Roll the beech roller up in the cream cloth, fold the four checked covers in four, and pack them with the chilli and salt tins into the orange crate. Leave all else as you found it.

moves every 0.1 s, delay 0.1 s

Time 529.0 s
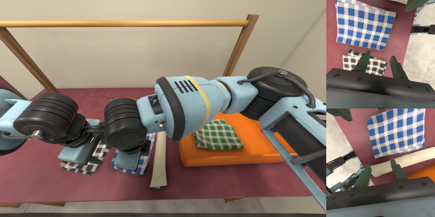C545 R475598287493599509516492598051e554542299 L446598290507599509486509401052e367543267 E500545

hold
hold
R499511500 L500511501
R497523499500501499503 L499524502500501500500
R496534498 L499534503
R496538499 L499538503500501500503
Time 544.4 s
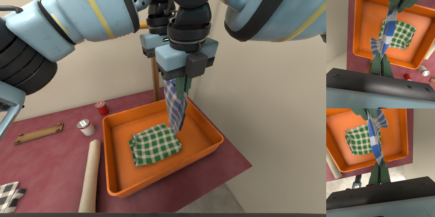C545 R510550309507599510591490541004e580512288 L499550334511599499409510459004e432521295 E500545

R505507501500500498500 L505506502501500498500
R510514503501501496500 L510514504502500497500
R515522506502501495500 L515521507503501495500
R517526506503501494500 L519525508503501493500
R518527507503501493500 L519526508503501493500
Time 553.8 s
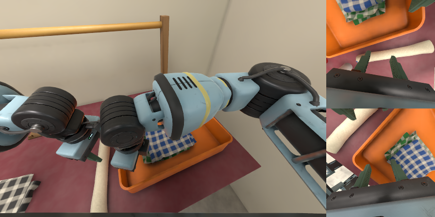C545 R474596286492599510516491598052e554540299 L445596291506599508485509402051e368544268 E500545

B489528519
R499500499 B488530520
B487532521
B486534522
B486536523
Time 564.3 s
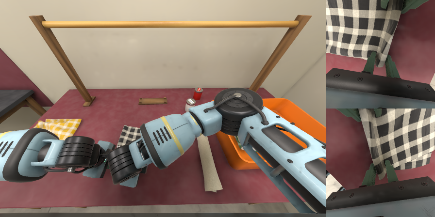C545 R471629288498597525518476595026e543555298 L443629292508597522483523404026e366560263 E500545

R498498491496500500500 L499499491496500501500
R498498491495500501500 L498498491495500501500
R498497490494500501500 L499497490494500501500
R498495491494500501500 L498495491494500501500
R499493492495500501500 L498493491495500501500
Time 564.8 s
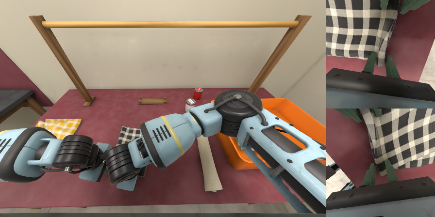C545 R470628283497599517518484597026e543556298 L443628288507599513482514403026e365559263 E500545

R500491493495500501500 L499490493495500501500
R499486495495500501500e504493501 L500486496495500501500
R502483501496502501497e507490502 L499483501496500501506
R506483508497506501500 L499483508498500501500
R511483514497510500495 L498484514498500501517
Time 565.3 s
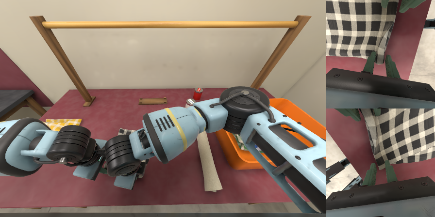C545 R471621282495600508520493598023e545554298 L442621286505600505482506402032e366556264 E500545

R514480519497513500500 L498481519498500502500e505487508
R515483521497515501500 L498484520498499502504e506488509
R512491519498516501500 L500492519
R510499517498517500497 L500499518499499501500
R509500517499516500500 L500500518500499501500
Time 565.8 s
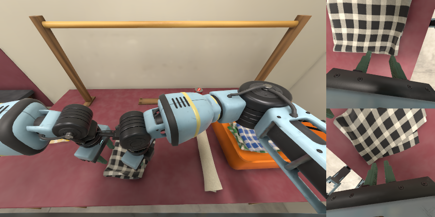C545 R478614292496600504548498588016e556551300 L441614297503600502484503401048e368551269 E500545

R509500517499516500500 L500500518500499500505
R509500517499516500500 L500501518500499500500
R509501516499517500497 L500501517500498501500
R508501516500517500500 L500501516
R508501516500516500500e506497500 L501501516500499500505
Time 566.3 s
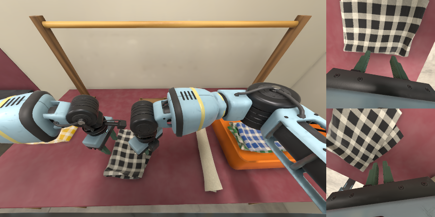C545 R483614300497600504571500571013e561552300 L441614305502600502486502401053e371551271 E500545

R508501515499516500500 L500501516500499500500
R507501514499516500497 L500501516500499500503
R507502514499516500500 L500502515499498501500
R506502514499516500500 L500502514e507497507
R506503513499516500500 L501502514
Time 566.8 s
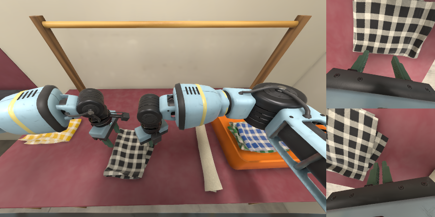C545 R487615309498600503590501544009e564552299 L441615315501600501488501401061e375551276 E500545

R505503512500516500500 L501502514500499500505
R505504511500516500500 L500503513
R504504510499516500503 L500502512500498501503
R504505509499517500503 L500503512
R504505508499517500495 L500504511
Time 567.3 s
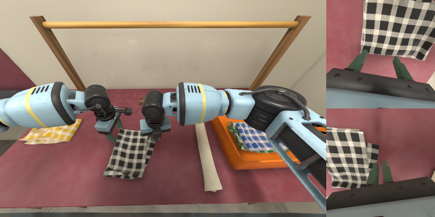C545 R490617314499600502598501518012e566554299 L442616321500600500491500400069e378552278 E500545

R503505508500516500500 L500504510500499500500
R502506507500516500495e500501500 L500504509500498500505
R501507506499516500500e499502500 L500505509
R501507504499514500500e499503500 L500505507500499501500
R500506502499510500500 L501503505
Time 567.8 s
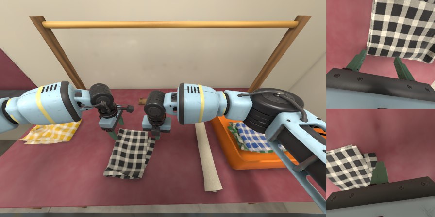C545 R491620318499600501599501487000e566556299 L442618326500600500493500400074e380553281 E500545

R500503501500506500500 L500502503
R500501500
R500500500500501500500
hold
hold
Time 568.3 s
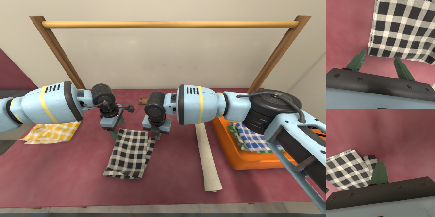C545 R491621319499600501598501479000e565557299 L442619327499600500493500400074e381553281 E500545

R496505501500499500500 L498505497499499500497
R493509502 L496510493499499500492
R491513503500499500500 L494515492500499500500
R492514503 L494516493
R494514501500499500500 L497517495500499500500
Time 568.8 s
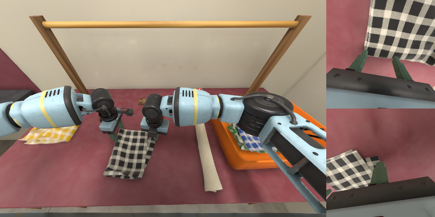C545 R488626320499600501598501480000e561560299 L439625324499600500494500400066e379556279 E500545

R498511501 L499516498
R500509501 L500513500
R500507500 L500509500
R500506500 L499510499
R499505500 L500506500
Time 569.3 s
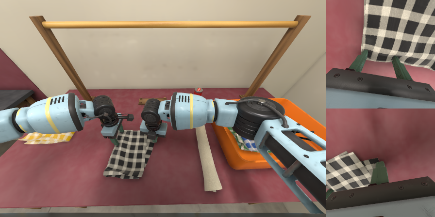C545 R487631320499600501598501481000e560562299 L439631324499600499495499400066e380558279 E500545

hold
R500502500 L500503500
Le500497501
hold
hold
